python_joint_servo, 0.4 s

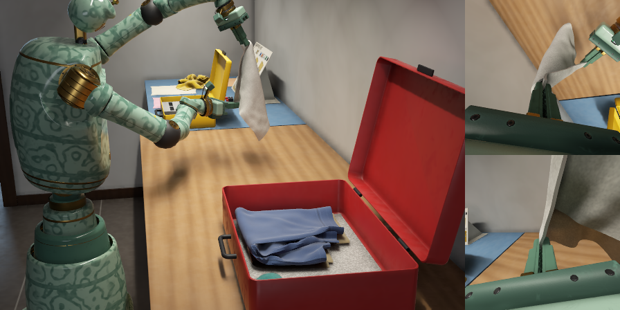R joints 64 -6 -73 75 -13 -60 -87, 640 162 193, 93 37 -8, 37 -93 0, 3. L joints 134 9 -102 55 132 -100 118, 655 75 437, 47 -2 -88, -58 74 -33, 3. Torso joints 271. Base. Camera 165 -2096 731, 19 93 -30, 98 -20 -2
right.servo_j([1.118, -0.101, -1.278, 1.301, -0.221, -1.054, -1.513])
right.gripper.move(0.003)
left.servo_j([2.338, 0.158, -1.779, 0.967, 2.310, -1.746, 2.056])
left.gripper.move(0.003)
torso.move(0.271)
base.move(0.000, 0.000, 0.000)

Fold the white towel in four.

right.servo_j([0.994, -0.053, -1.163, 1.485, -0.184, -1.079, -1.704])
right.gripper.move(0.000)
left.servo_j([2.334, 0.163, -1.778, 0.960, 2.327, -1.756, 2.061])
left.gripper.move(0.000)
